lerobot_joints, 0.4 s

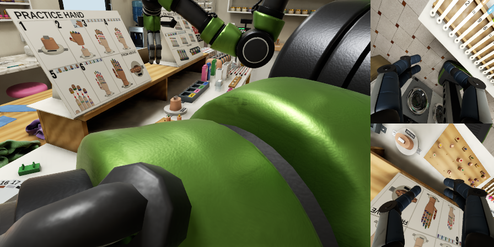R joints 13 7 117 -34 -99 -134, 482 -372 273, -1 0 -100, -31 95 0, 45, tips 0 -31 146, 12 31 147, -12 31 147. L joints 32 27 70 31 -105 79, 561 477 166, -4 15 -99, 26 -95 -16, 45, tips 0 32 146, 12 -30 146, -12 -30 146. Torso joints 814. Base. Camera 371 438 433, -2 -89 -46, -100 0 4
{"right_j1.pos": 12.6, "right_j2.pos": 6.9, "right_j3.pos": 116.9, "right_j4.pos": -34.2, "right_j5.pos": -99.1, "right_j6.pos": -133.8, "right_grip.pos": 36, "right_thumb_x.pos": 0.0, "right_thumb_y.pos": -31.4, "right_thumb_z.pos": 145.5, "right_index_x.pos": 11.5, "right_index_y.pos": 30.7, "right_index_z.pos": 146.8, "right_middle_x.pos": -11.5, "right_middle_y.pos": 30.7, "right_middle_z.pos": 146.8, "left_j1.pos": 31.6, "left_j2.pos": 27.5, "left_j3.pos": 70.1, "left_j4.pos": 30.6, "left_j5.pos": -104.8, "left_j6.pos": 79.4, "left_grip.pos": 36, "left_thumb_x.pos": 0.0, "left_thumb_y.pos": 32.0, "left_thumb_z.pos": 145.5, "left_index_x.pos": 11.5, "left_index_y.pos": -30.4, "left_index_z.pos": 146.4, "left_middle_x.pos": -11.5, "left_middle_y.pos": -30.4, "left_middle_z.pos": 146.4, "t1.pos": 814.3, "forward.pos": 0.0, "left.pos": 0.0, "turn_left.pos": 0.0}

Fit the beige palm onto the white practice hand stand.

{"right_j1.pos": 12.3, "right_j2.pos": 6.8, "right_j3.pos": 117.0, "right_j4.pos": -34.4, "right_j5.pos": -99.2, "right_j6.pos": -133.7, "right_grip.pos": 36, "right_thumb_x.pos": 0.0, "right_thumb_y.pos": -31.3, "right_thumb_z.pos": 145.8, "right_index_x.pos": 11.5, "right_index_y.pos": 30.3, "right_index_z.pos": 147.2, "right_middle_x.pos": -11.5, "right_middle_y.pos": 30.3, "right_middle_z.pos": 147.2, "left_j1.pos": 31.8, "left_j2.pos": 27.7, "left_j3.pos": 69.6, "left_j4.pos": 30.6, "left_j5.pos": -104.7, "left_j6.pos": 79.2, "left_grip.pos": 36, "left_thumb_x.pos": 0.0, "left_thumb_y.pos": 32.4, "left_thumb_z.pos": 145.0, "left_index_x.pos": 11.5, "left_index_y.pos": -30.8, "left_index_z.pos": 146.5, "left_middle_x.pos": -11.5, "left_middle_y.pos": -30.8, "left_middle_z.pos": 146.4, "t1.pos": 814.3, "forward.pos": 0.0, "left.pos": 11.7, "turn_left.pos": -1.2}
